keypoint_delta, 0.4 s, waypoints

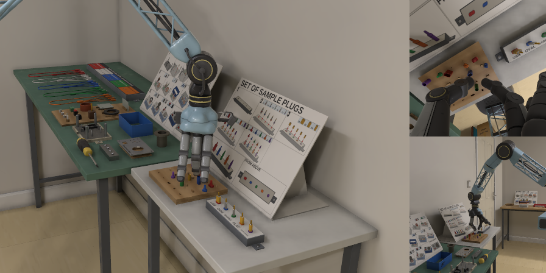R -1 597 1337, -1 100 -7, -9 -7 -99, 15, tips 0 -20 176, 30 125 157, 0 18 178, -30 123 159. Camera 676, 1 36 93, 100 -3 0

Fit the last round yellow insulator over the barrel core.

R474508538491501503522500498t500500500i500500500m500500500r500502498
